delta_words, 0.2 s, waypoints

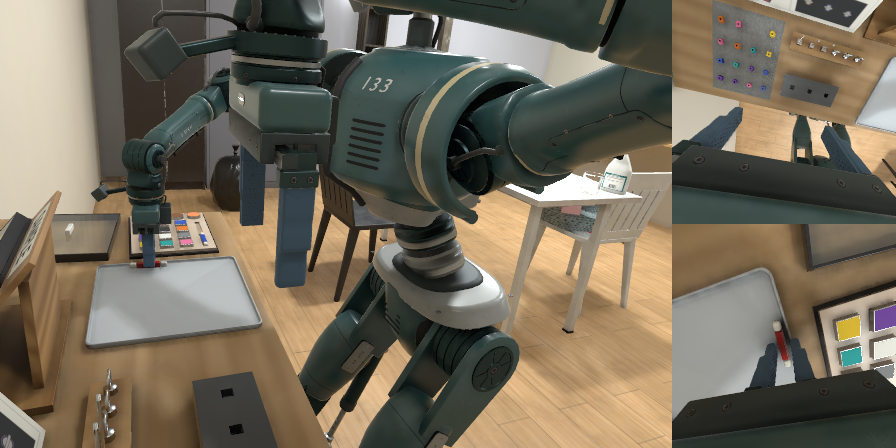R -340 432 884, 1 100 0, -30 1 95, 21. L -41 146 355, 0 100 0, -37 0 93, 110. Base. Camera 455, 3 34 94, 100 -9 0

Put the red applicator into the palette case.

R right 0 close 21
